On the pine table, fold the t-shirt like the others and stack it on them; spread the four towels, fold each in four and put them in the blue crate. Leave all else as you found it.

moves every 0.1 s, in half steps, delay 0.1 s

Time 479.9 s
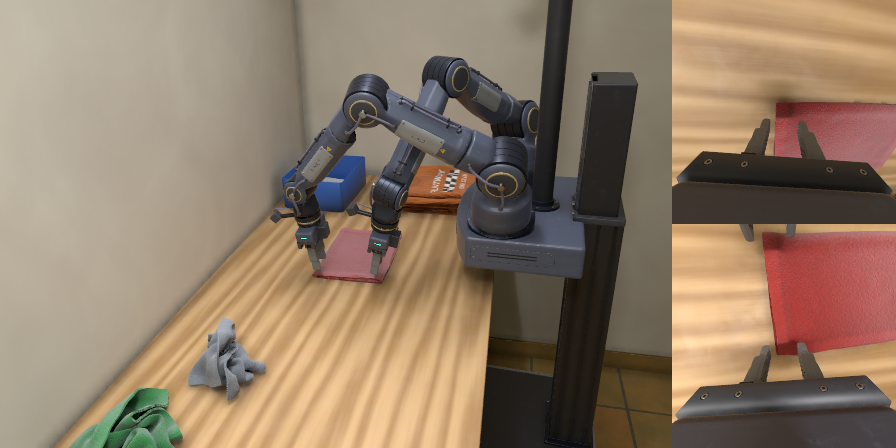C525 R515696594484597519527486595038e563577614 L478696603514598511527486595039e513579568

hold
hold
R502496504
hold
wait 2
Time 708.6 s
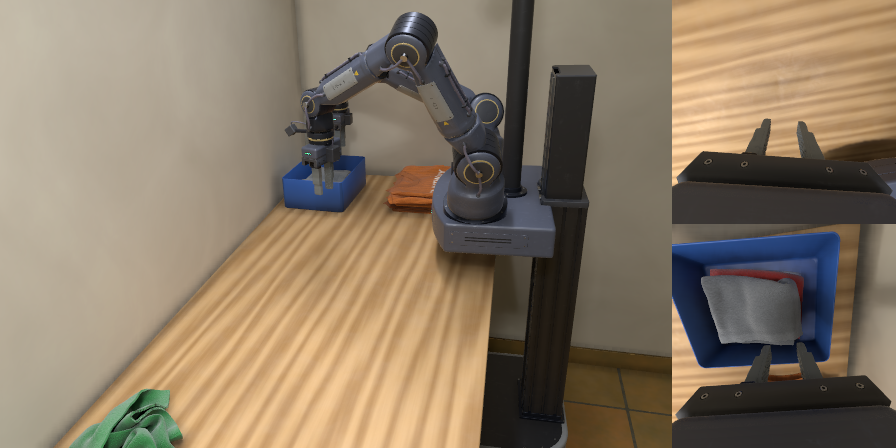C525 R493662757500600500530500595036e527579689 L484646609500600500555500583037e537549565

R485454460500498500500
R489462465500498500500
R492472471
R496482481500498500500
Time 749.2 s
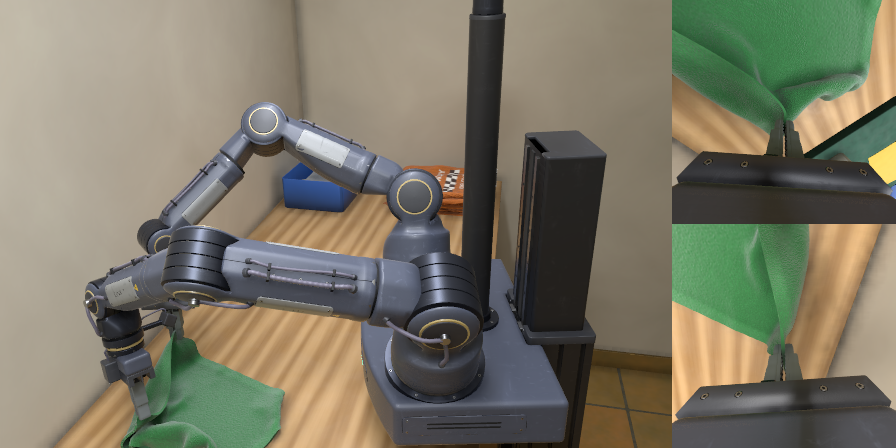C525 R405687514500600500400500502003e460586551 L404689456512597480561477424003e451597423

R508430498 L509430497501490503500
R510426499 L511424498501486503500
R512422500 L513420499502484504500
R514422500e526466512 L514420497502484504500
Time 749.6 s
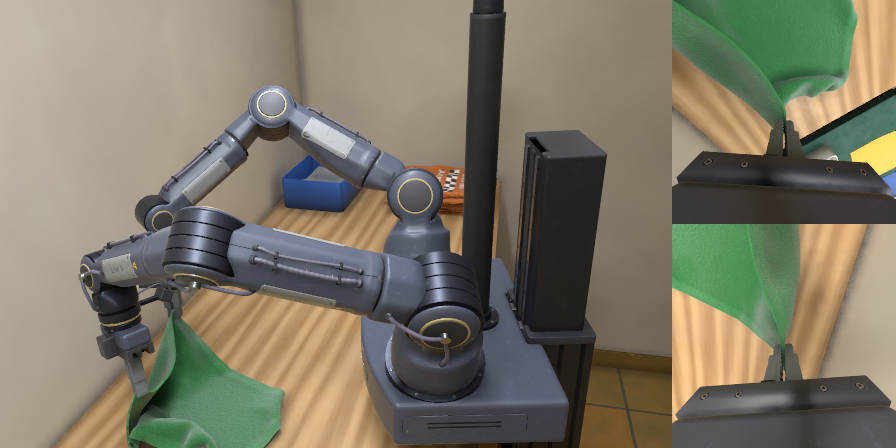C525 R406672514500600500400500502003e465577552 L405674456511598482568479430003e455587420

R517424499 L516422494502484504500
R518424502 L518422495502484504500
R519424500 L518422495502484504500
R520424499 L520420494503482502500
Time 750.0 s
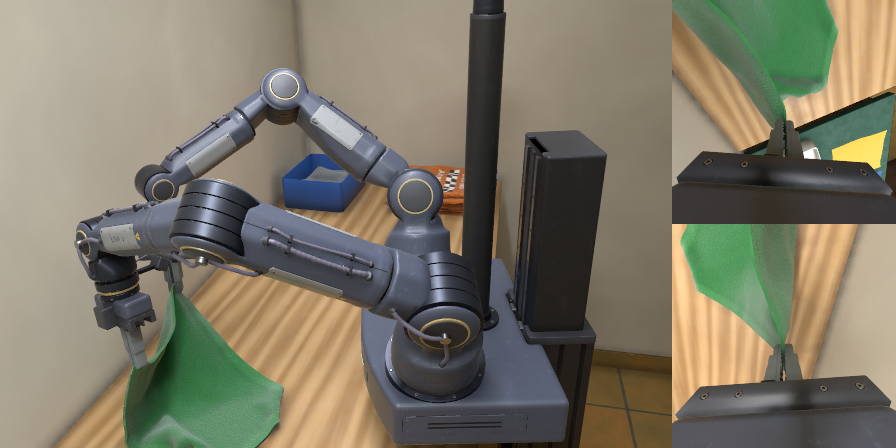C525 R410654514500600500400500502003e471569554 L409656455510598485577483439003e461577417

R520426499 L522422495503482502500
R521426501 L520422494504480505500
R522424500 L522422495503476507500
R524424499 L525424495505472508500e535464479
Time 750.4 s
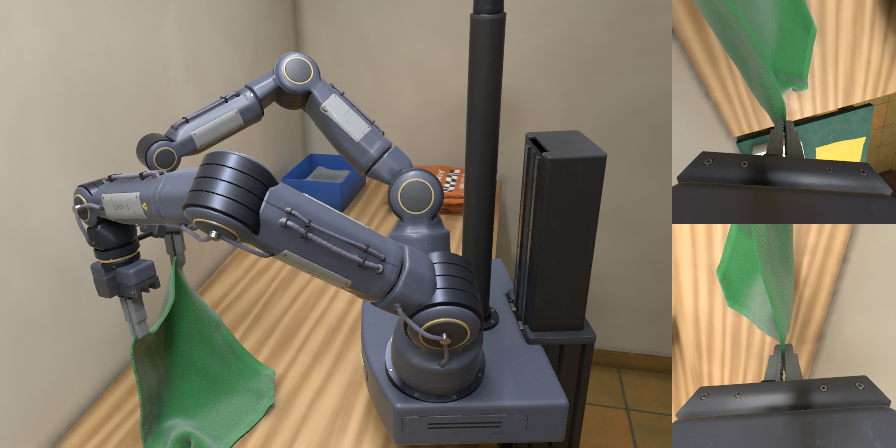C525 R414641514500600500400500502003e478562555 L412642454509599489585486449003e468568413

R524424499 L526424493506470506500
R526428500 L527424491506468506500
R528430501 L527426491506468506500
R529428502 L530424493505470508500
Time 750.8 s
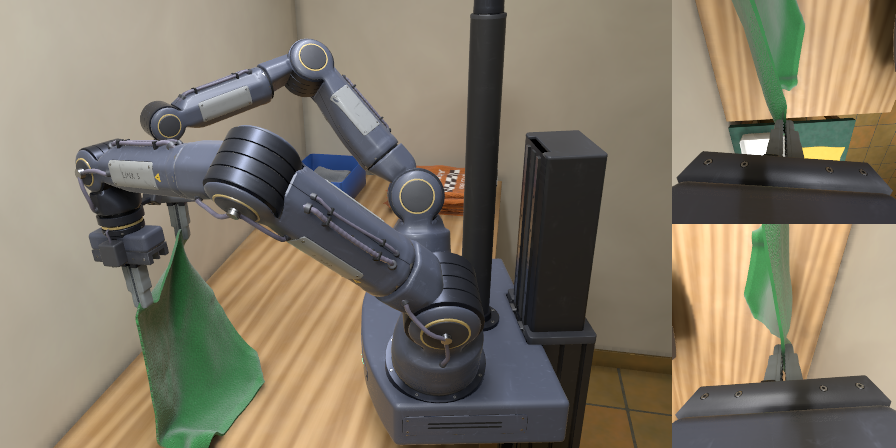C525 R419627514500600500400500502003e485556555 L417627452506600494595493469003e477560409

R531426501 L531426492505470508500
R531430501 L531430492504470505500
R529440500 L530438491504474505500
R526448500 L527446491504478505500
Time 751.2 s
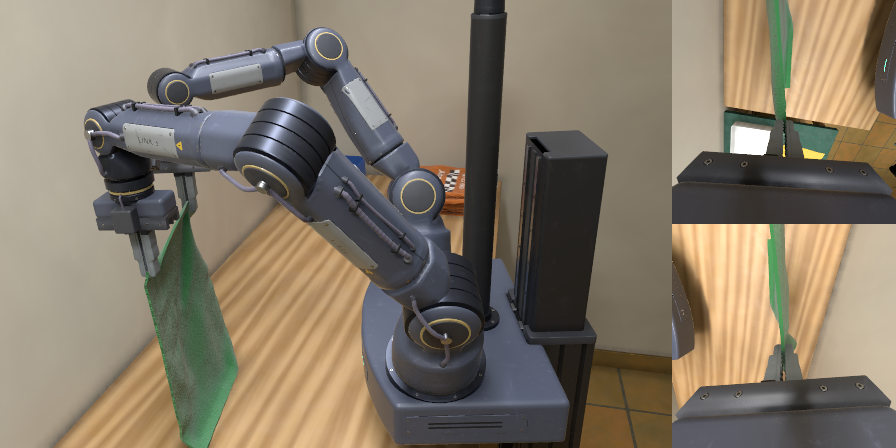C525 R424612514500600500400500502003e491552555 L423613451502600498599498488003e486553407

R521460501 L520458494502482504500
R515470503 L513472494501488503500
R508486503 L508486495500494500500
L505494496500498500500
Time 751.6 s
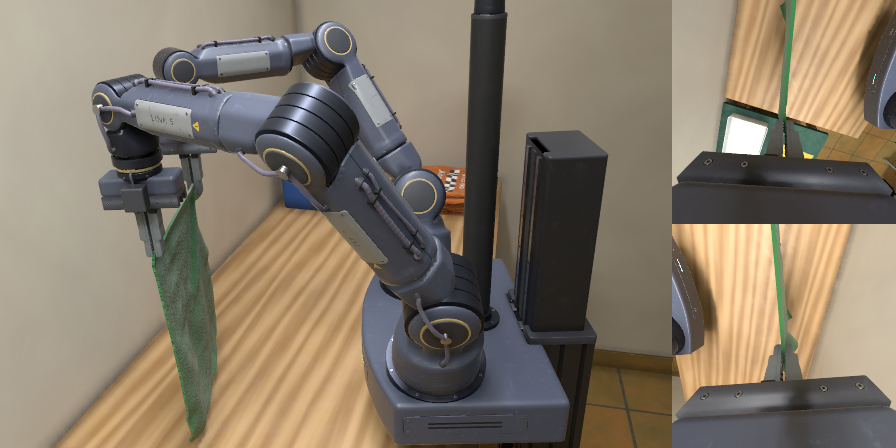C525 R427606514500600500400500502003e494550555 L426606450500600500600500498003e491550406

R502500501
hold
hold
hold
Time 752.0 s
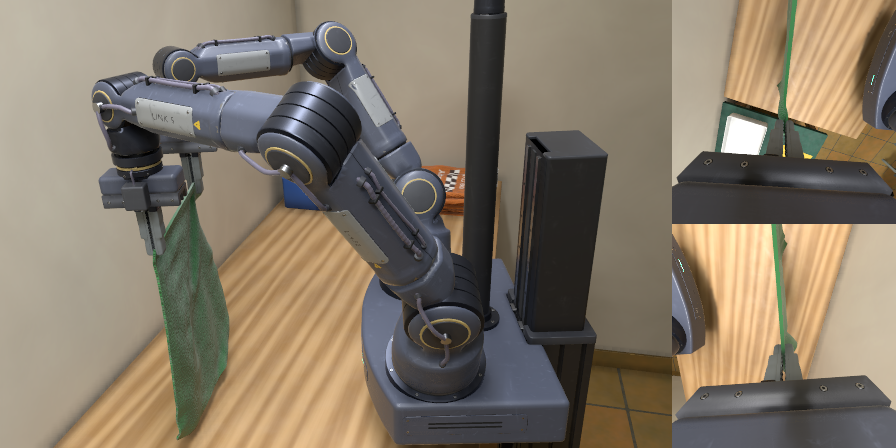C525 R427606514500600500400500502003e494550555 L426606450500600501600500498003e491550406

hold
hold
hold
hold
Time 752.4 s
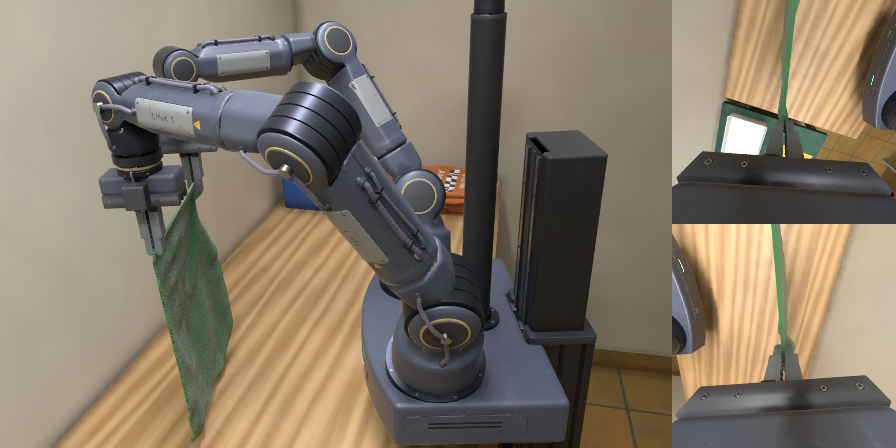C525 R427606514500600500400500502003e494550555 L426606450500600501600500498003e491550406

hold
hold
hold
hold
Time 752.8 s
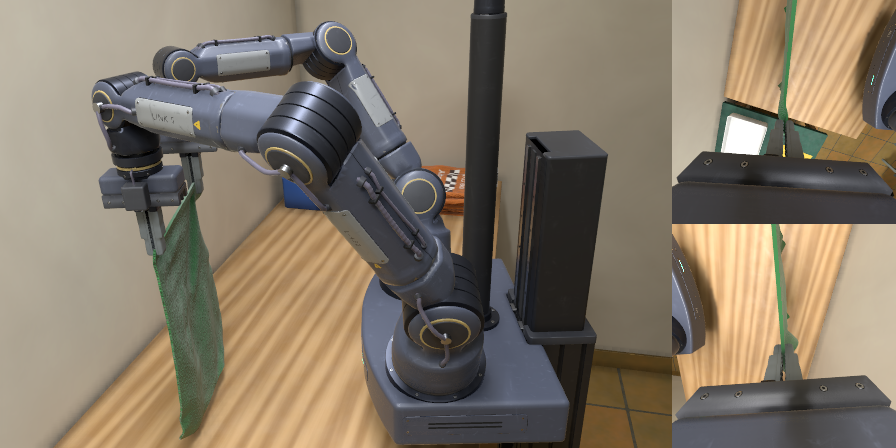C525 R427606514500600500400500502003e494550555 L426606450500600501600500498003e491550406

hold
hold
hold
hold
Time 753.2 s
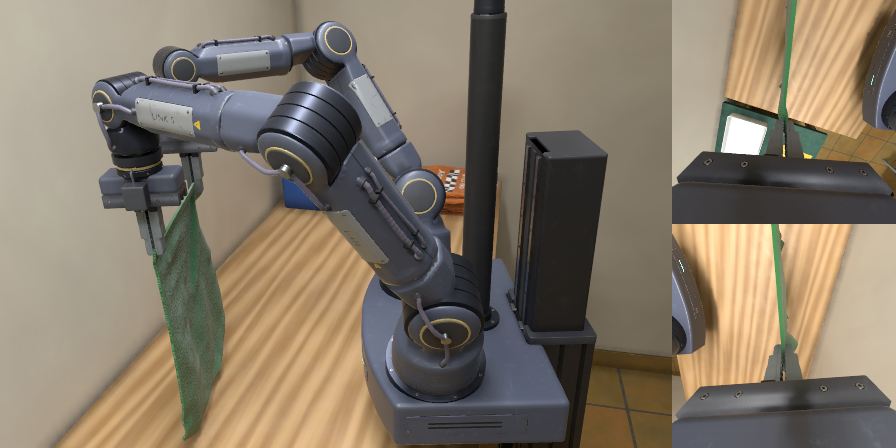C525 R427606514500600500400500502003e494550555 L426606450500600501600500498003e491550406

hold
hold
hold
hold
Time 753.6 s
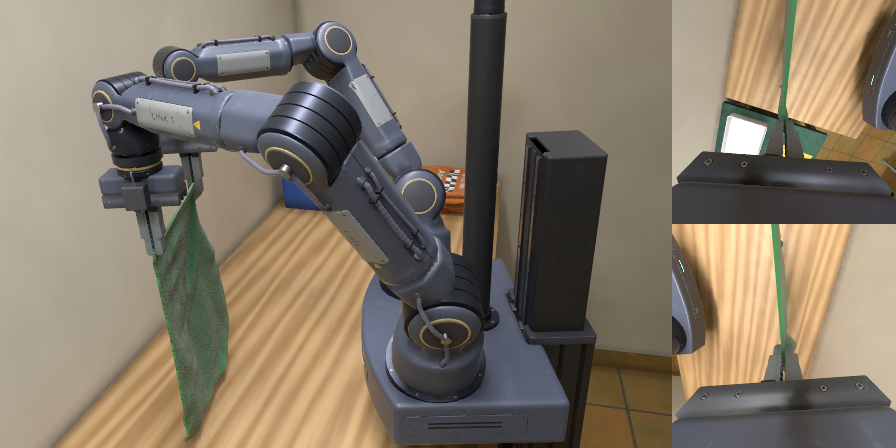C525 R427606514500600500400500502003e494550555 L426606450500600501600500498003e491550406

hold
hold
hold
hold
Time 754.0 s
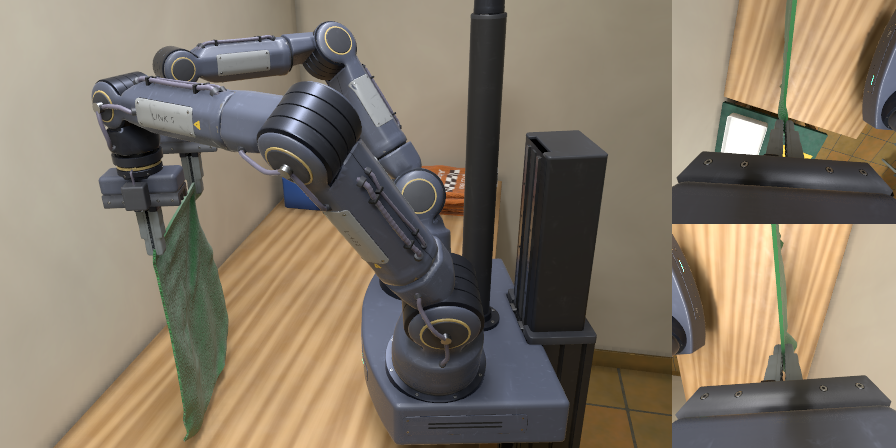C525 R427606514500600500400500502003e494550555 L426606450500600501600500498003e491550406

hold
hold
hold
hold
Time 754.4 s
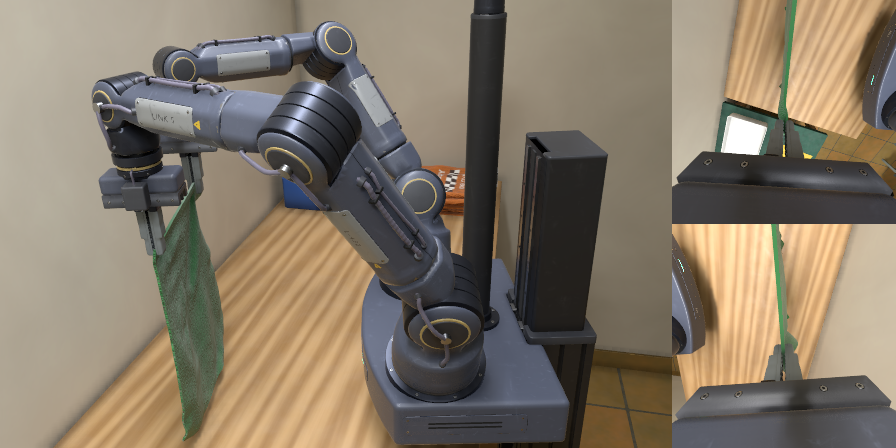C525 R427606514500600500400500502003e494550555 L426606450500600501600500498003e491550406

hold
hold
hold
hold
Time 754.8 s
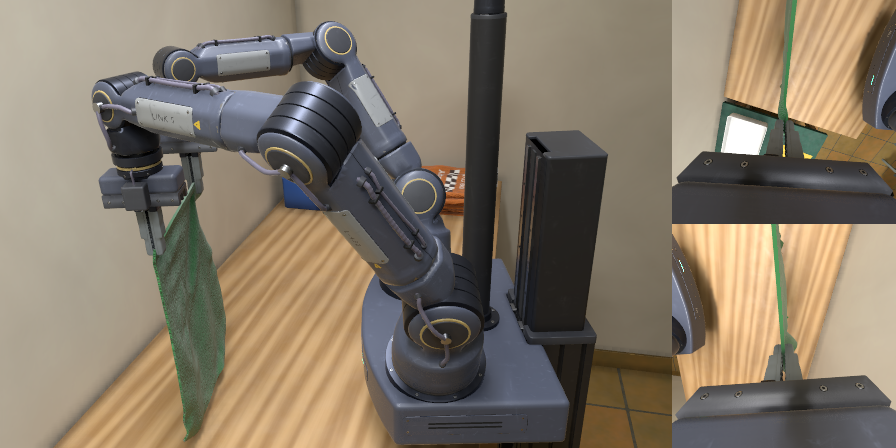C525 R427606514500600500400500502003e494550555 L426606450500600501600500498003e491550406

hold
hold
hold
hold
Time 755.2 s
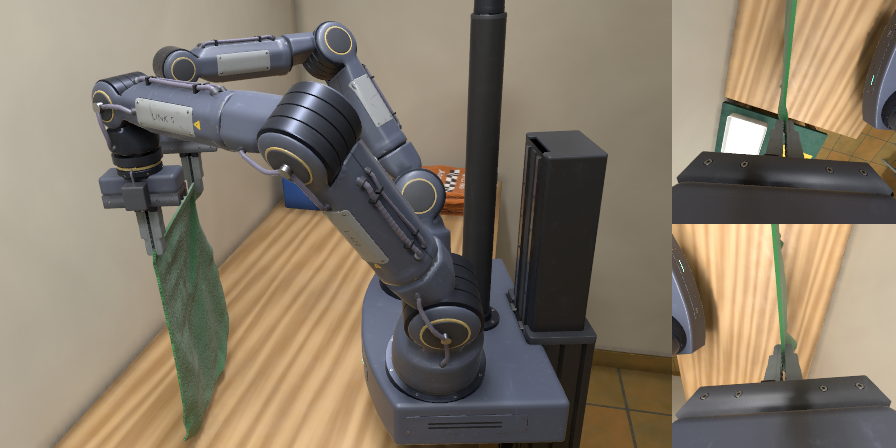C525 R427606514500600500400500502003e494550555 L426606450500600501600500498003e491550406

B499496499
B498489498
B496481496
B494473495
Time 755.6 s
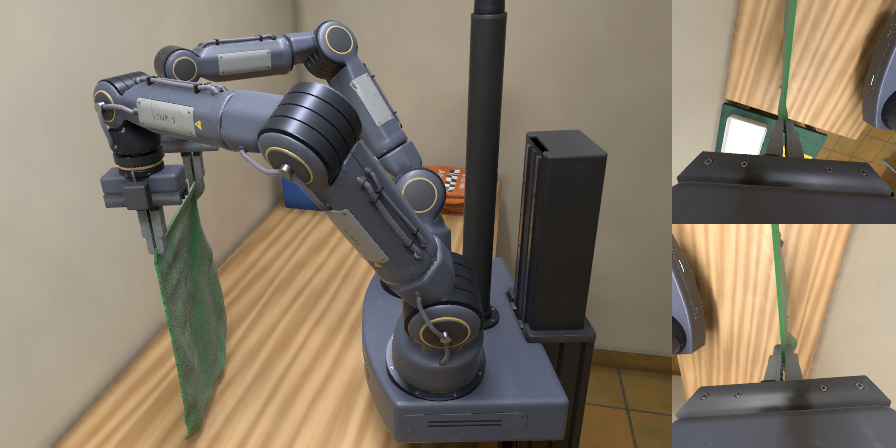C525 R428606518500600500400500502003e495550559 L427606454500600501600500497003e492550410

B492466494
B490459492
B489454491
B488447489
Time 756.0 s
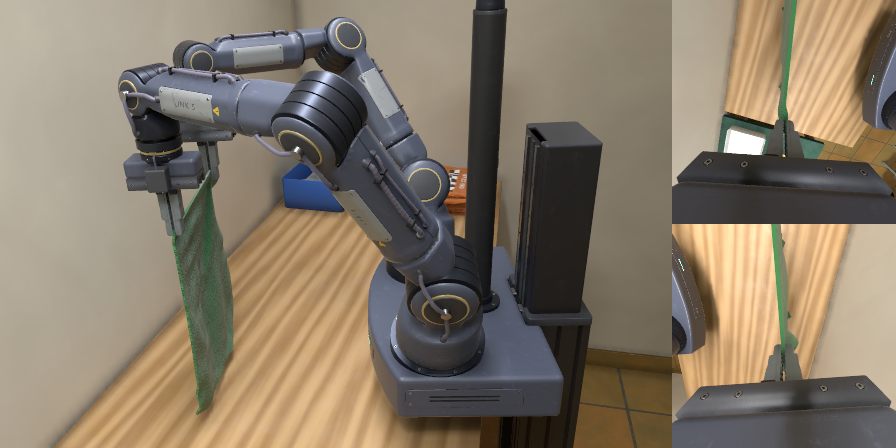C525 R434606536500600500400500505003e501550577 L431606473500600501600500495003e495550427

B487442489
B486439488
B485435487
L503500499 B484432486
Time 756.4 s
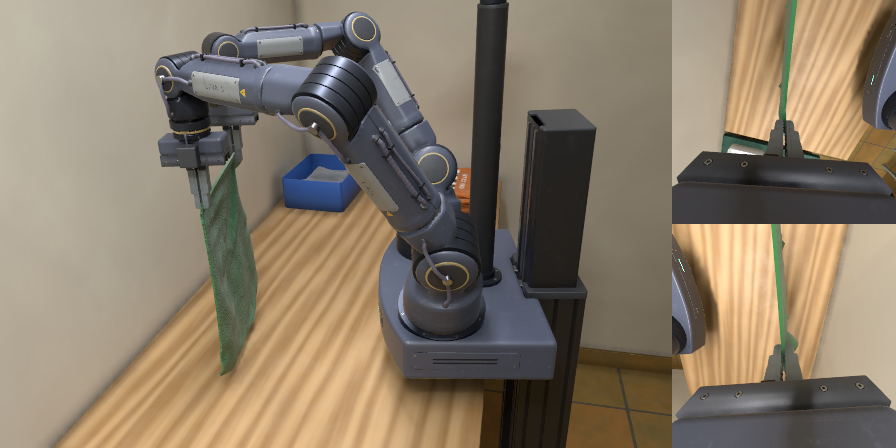C525 R442606565500600500400500508003e511550603 L437606502500600501600500492003e499550454

B483428486
B483426486
B482425485
B482425485
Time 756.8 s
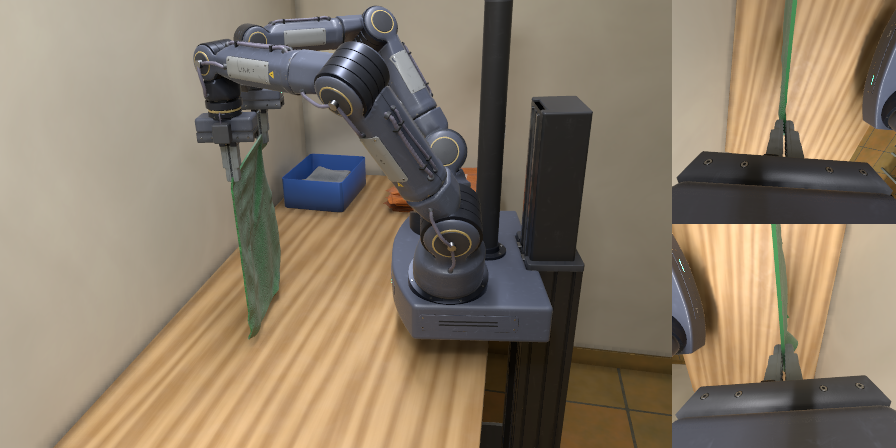C525 R454606600500600500401500512003e524550634 L446606536500600501599500488003e506550486

B483428486
B484429486
B484432487
B485435487
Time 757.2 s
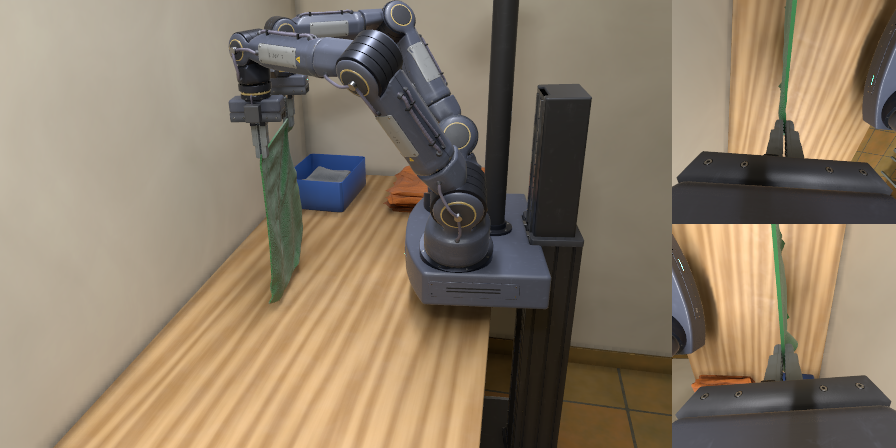C525 R466606633500600500401500516003e538550664 L456606570500600501599500484003e514550517

B486439488
B487444489
B488449490
B489455491
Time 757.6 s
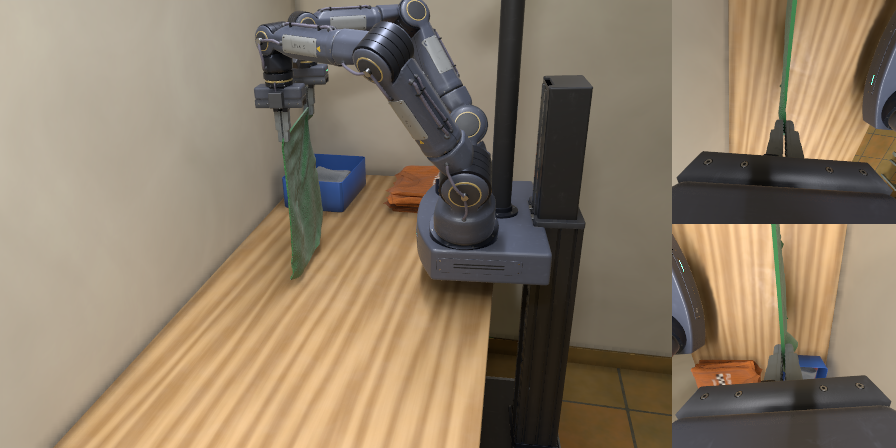C525 R478606659500600500402500519003e551550688 L465606597500600500598500480003e522550541

B491461492
B493468494
B495476495
B496483497
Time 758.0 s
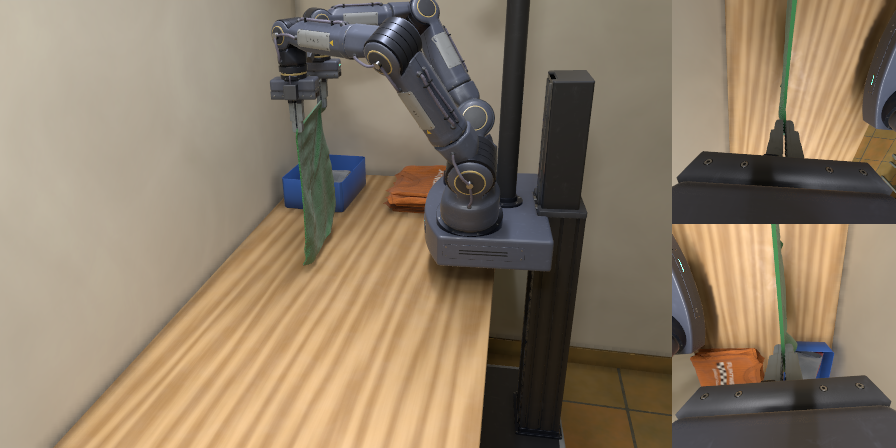C525 R485606674500600500402500521003e558550702 L471606612500600500598500479003e526550555

B498490498
R503498499
hold
hold
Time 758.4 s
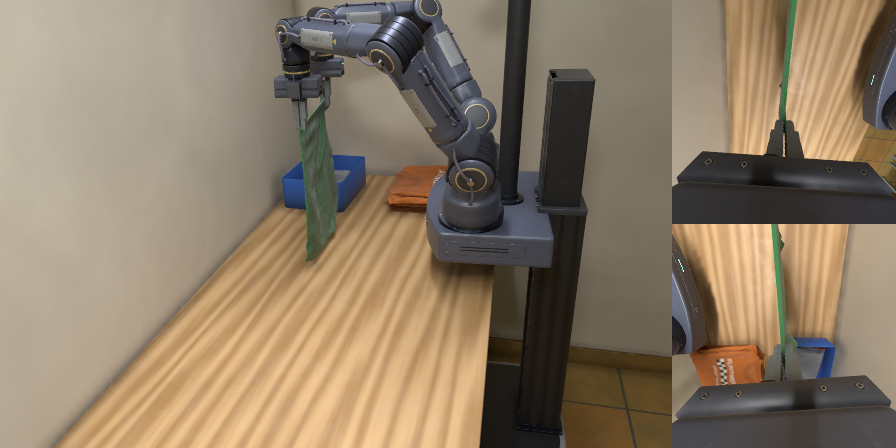C525 R486606676500600500402500521003e559550704 L472606614500600501598500478003e527550558

hold
hold
hold
hold
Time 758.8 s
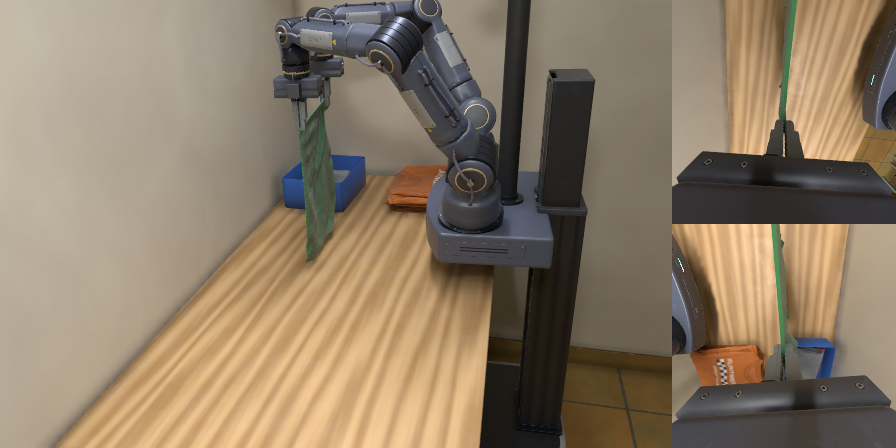C525 R486606676500600500402500521003e559550704 L472606614500600501598500478003e527550558

R503498499 L503498499500500500500
hold
hold
hold
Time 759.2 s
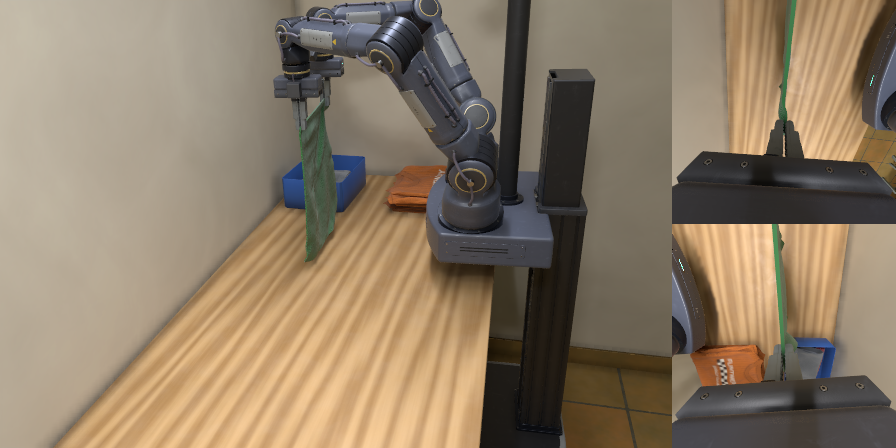C525 R486606676500600500402500521003e559550704 L472606614500600501598500478003e527550558

L501500498
hold
hold
hold
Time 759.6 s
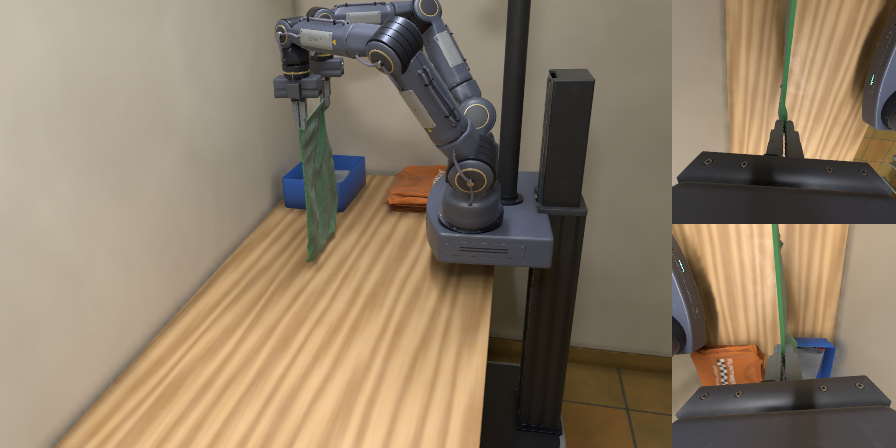C525 R486606676500600500402500521003e559550704 L472606614500600501598500478003e527550558

hold
hold
hold
hold
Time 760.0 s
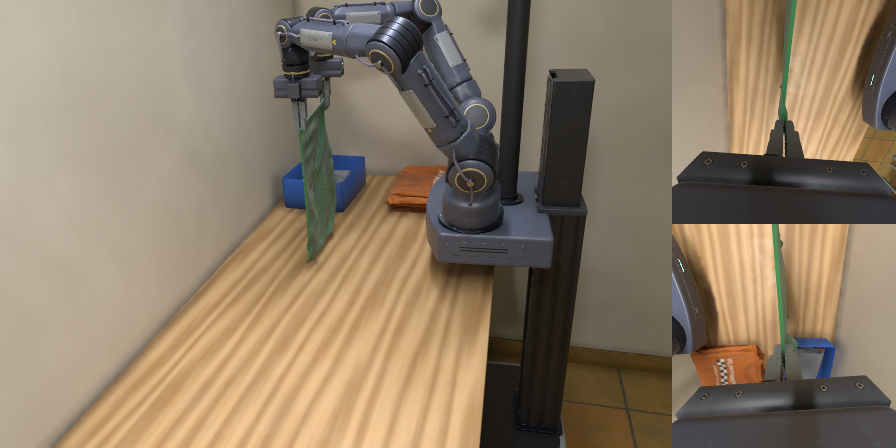C525 R486606676500600500402500521003e559550704 L472606614500600501598500478003e527550558

hold
hold
hold
hold
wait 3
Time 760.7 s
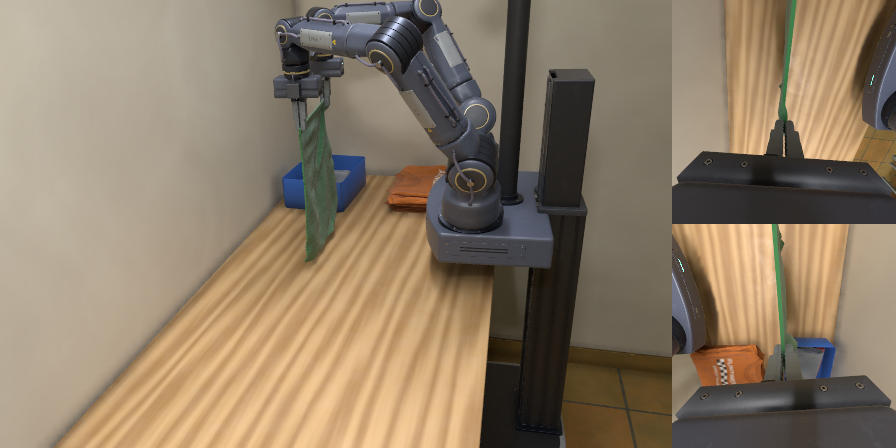C525 R486606676500600500402500521003e559550704 L472606614500600501598500478003e527550558

R500498500 L499498497
R490498501501500503500 L487496499500500504500
R477500502502502508500 L471494500502502508500
R463500502503504514500 L453492503502504511500
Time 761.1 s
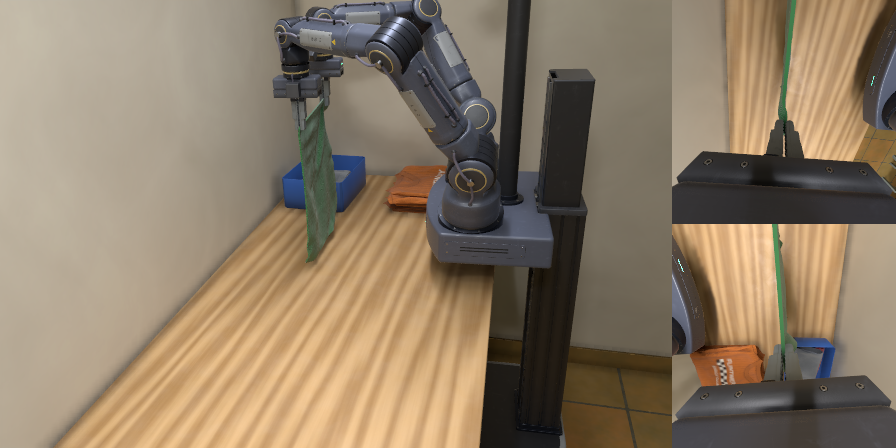C525 R484606676499600500402499521003e558550704 L470606614499600501598502478003e526550558

R450498504505504515500 L440490504502504516500
R439498506505504518500 L429490507504504519500
R431498508506504520500 L421490509505504522500
R429498511505506522500 L417494511505504522500
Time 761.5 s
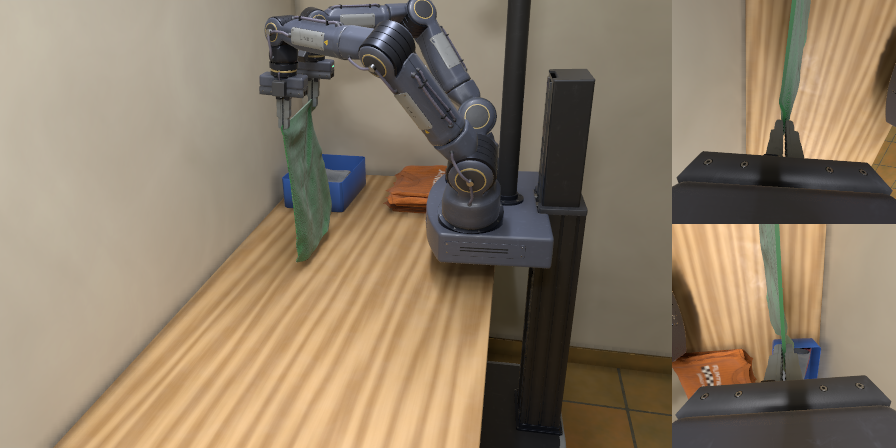C525 R473606677488599503404488524003e553552702 L457604616488599504596512476003e522553561

R426498512505504522500 L418494514504504524500
R424498518505504522500 L417496518505504522500
R424500522506502523500 L418496521505502522500
R423502524505502522500 L417502522505502522500
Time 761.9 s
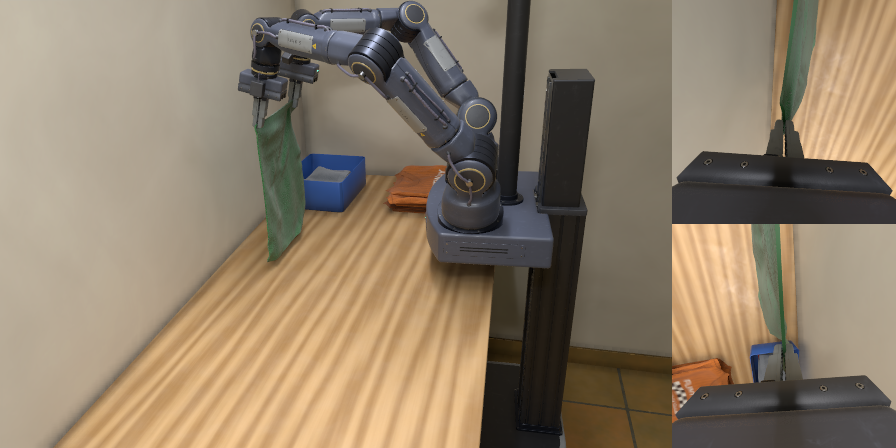C525 R458606680474596507407473526003e547556700 L440603619474596508593527474003e515558566

R424504522506500520500 L421504523503500521500
R421508523506500520500 L422508521506500520500
R424514522506500520500 L425512521506500520500
R444528516506500520500 L445524515506500520500
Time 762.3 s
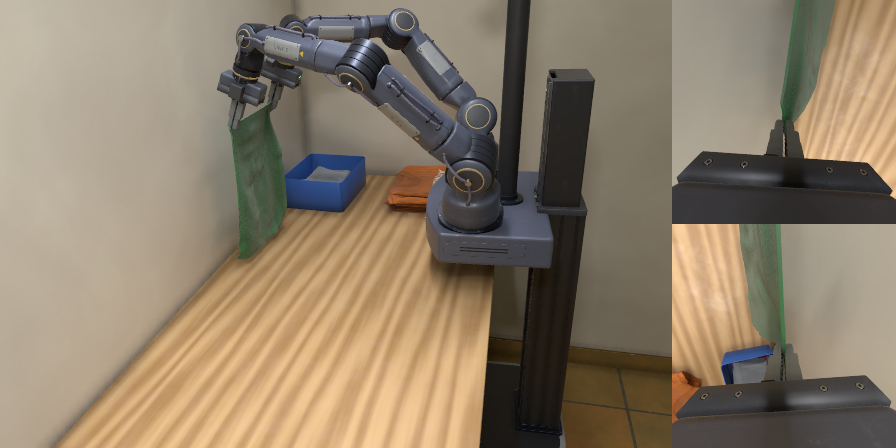C525 R439609685459591511413458525003e540561698 L422606624460591512587542475003e509564572

R476538508505500518500 L474536507504500519500
R519538496 L519536493502500511500
R552532486500500500500e532480521 L553532484499500502500e525476457
R571526482499500494500e536478518 L572524480499500494500e531474458
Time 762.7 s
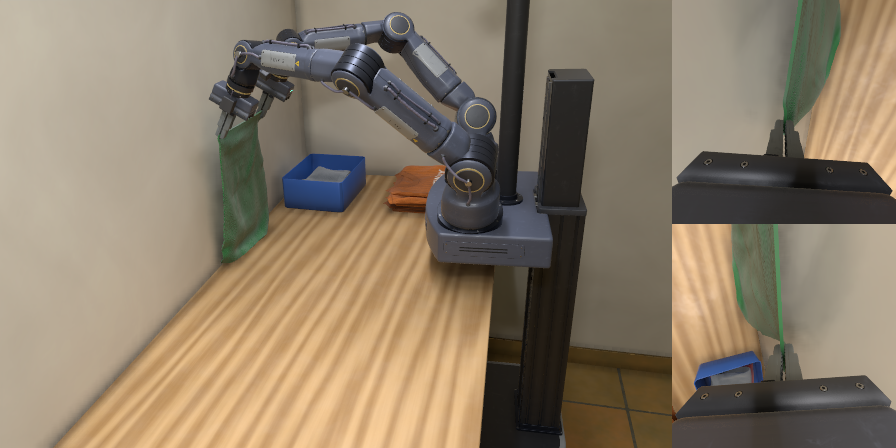C525 R439616686453587513416451524003e543559700 L421612624453587514584548476003e511561567

R577524480498500492500 L578524479498500492500e534474462
R575528479498500489500 L576528478498498489500
R571536482496500488500 L573536478496500488500
R566544483497500486500 L568546479496500488500
